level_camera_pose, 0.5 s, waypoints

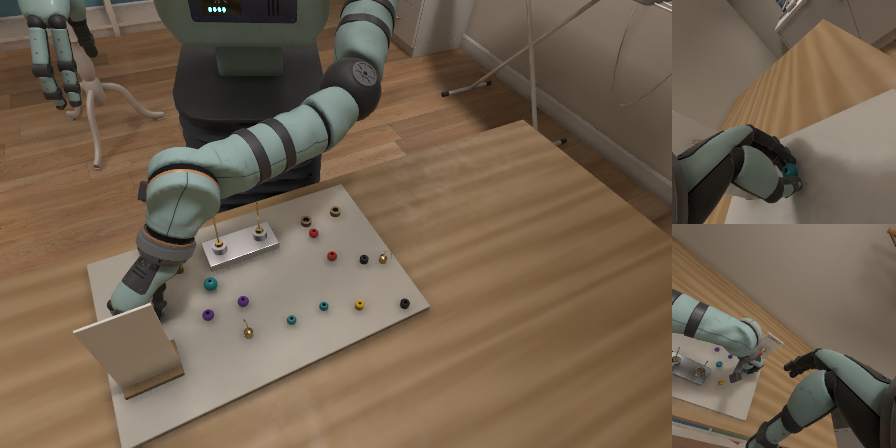R -261 267 428, 0 100 0, 13 0 -99, 81, tips 13 -10 103, 18 89 104, 3 90 105. L -208 527 268, 0 100 0, 54 0 84, 14, tips 13 -26 104, 20 -51 105, 5 -54 105. Camera 1401, 6 76 65, 100 -8 0
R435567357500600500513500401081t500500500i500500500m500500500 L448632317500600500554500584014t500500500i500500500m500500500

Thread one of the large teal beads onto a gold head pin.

L448631317500600500554500584000t500496499i500502500m500501500
